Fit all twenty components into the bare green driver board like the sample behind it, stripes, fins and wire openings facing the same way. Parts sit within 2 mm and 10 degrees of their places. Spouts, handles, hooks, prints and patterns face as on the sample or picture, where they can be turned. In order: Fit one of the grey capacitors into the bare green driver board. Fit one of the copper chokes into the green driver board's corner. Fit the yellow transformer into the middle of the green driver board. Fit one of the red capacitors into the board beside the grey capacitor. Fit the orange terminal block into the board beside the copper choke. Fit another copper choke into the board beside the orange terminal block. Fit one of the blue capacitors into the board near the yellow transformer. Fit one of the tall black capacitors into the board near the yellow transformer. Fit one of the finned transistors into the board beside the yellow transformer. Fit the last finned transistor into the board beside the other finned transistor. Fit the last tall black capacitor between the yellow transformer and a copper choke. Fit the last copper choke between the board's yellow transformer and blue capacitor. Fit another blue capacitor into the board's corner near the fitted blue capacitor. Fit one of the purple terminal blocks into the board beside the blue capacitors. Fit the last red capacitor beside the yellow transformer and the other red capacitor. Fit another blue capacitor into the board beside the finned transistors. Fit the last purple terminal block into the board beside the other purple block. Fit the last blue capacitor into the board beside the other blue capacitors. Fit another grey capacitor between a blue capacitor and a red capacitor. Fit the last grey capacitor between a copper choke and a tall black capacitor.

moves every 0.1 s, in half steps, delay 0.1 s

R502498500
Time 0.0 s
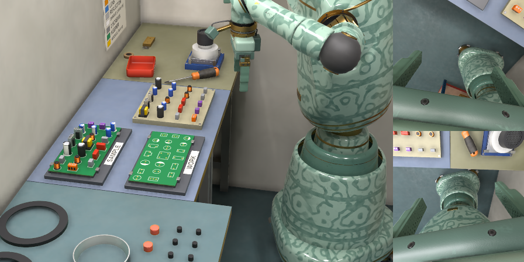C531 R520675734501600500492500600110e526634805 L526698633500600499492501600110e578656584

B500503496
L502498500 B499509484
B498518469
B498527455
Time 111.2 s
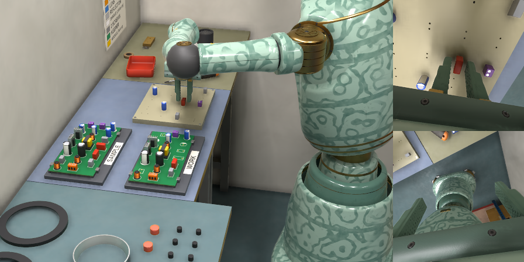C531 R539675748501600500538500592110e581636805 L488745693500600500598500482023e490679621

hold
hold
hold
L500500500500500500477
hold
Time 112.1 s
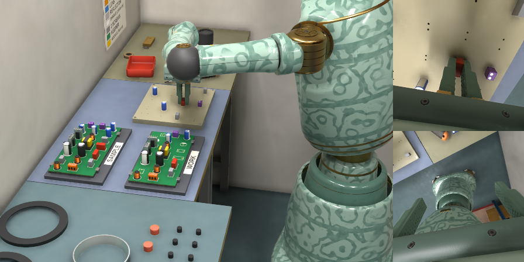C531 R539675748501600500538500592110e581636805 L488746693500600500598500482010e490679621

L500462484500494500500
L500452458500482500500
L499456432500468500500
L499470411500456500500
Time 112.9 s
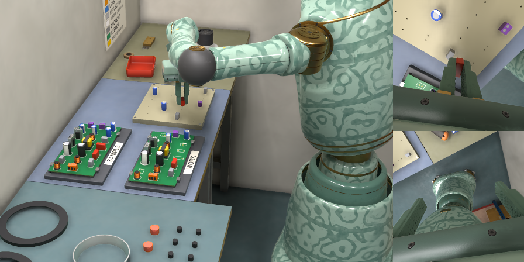C531 R539675748501600500538500592110e581636805 L487735666499600500596501527010e502672592

L496500393500448500500
L496502393498448500500
L496500393498448500500
L496502393498448500500
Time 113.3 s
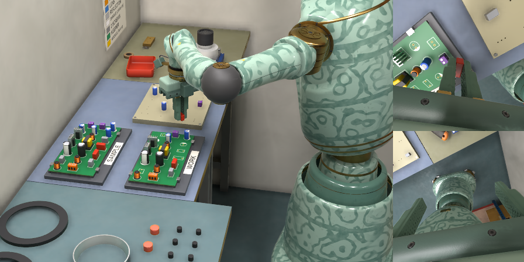C531 R539675748501600500538500592110e581636805 L486735643499600501579500562010e518675575

L498504397498448500500
L499508407498448500500
L498514421498448500500
L498518438498448500500
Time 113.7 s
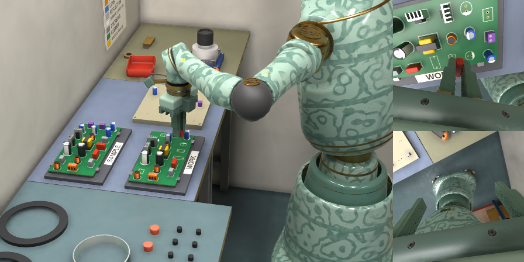C531 R539675748501600500538500592110e581636805 L485736623499600500549500587010e533678565

L500520460500454500500
L500520478500464500500
L499514490500478500500
hold
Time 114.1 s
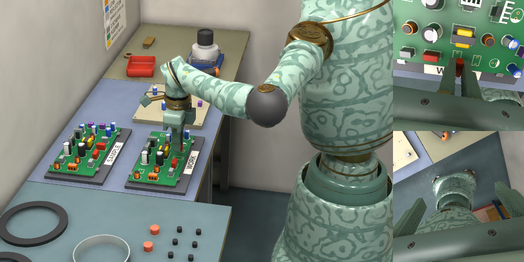C531 R539675748501600500538500592110e581636805 L485741615500600500521500598010e537679563

hold
L502498500
hold
L500504500
L500512500
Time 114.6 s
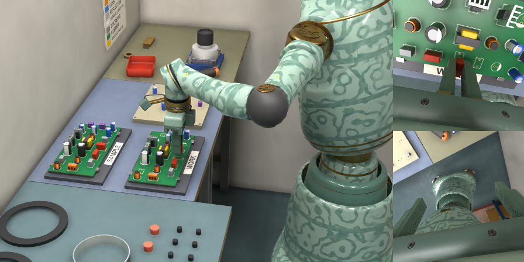C531 R539675748501600500538500592110e581636805 L485741615499600500519500598010e537679563

L502516500
L502516500
L502514500
L500510500
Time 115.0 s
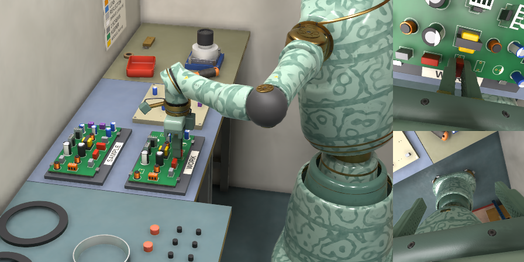C531 R539675748501600500538500592110e581636805 L485745615500600500519500598010e536679564

L500508500
hold
hold
hold
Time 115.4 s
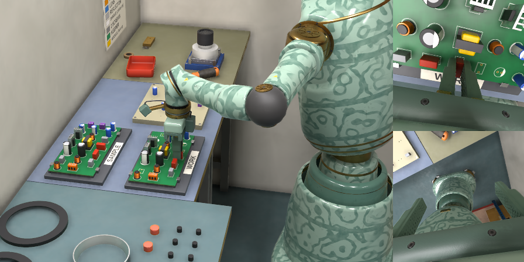C531 R539675748501600500538500592110e581636805 L485746615499600500519500598010e536679564

L502502500500500500516
L502500500
L500496500
L500492500
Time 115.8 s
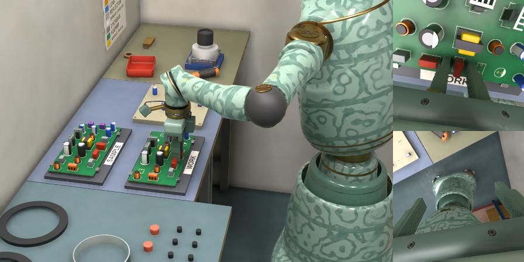C531 R539675748501600500538500592110e581636805 L485746615500600500519500598026e536679564

L500480500
L499466506
L495454530
L488452559
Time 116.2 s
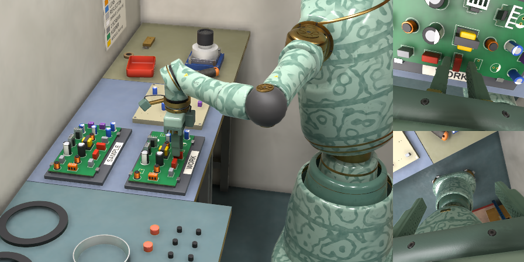C531 R539675747501600500538500592110e581636805 L484739617499600500519500598026e535678564

L482466585
L478484602e412480554
L477496608e409474568
L477496608
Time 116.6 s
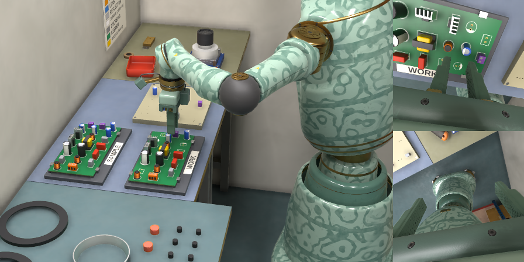C531 R539675748501600500538500592110e581636805 L480735638500600499519501598026e517674575

L477498610
L477500610
L477500610
L477498610
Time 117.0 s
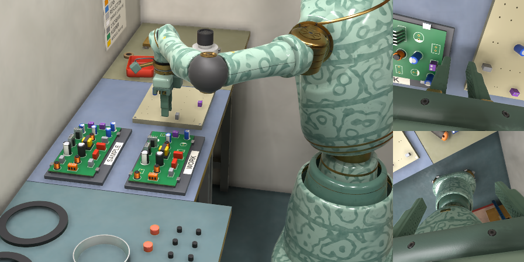C531 R539675748501600500538500592110e581636805 L475735661500600499519501598026e501671594

L475498610
L475500610
L477500610
L477502608502498502500
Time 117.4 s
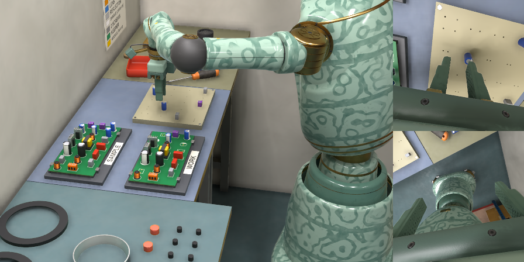C531 R539675748501600500538500592110e581636805 L470734685500600499519501598026e492669617

L478506600
L479510588
L483514571
L489520553
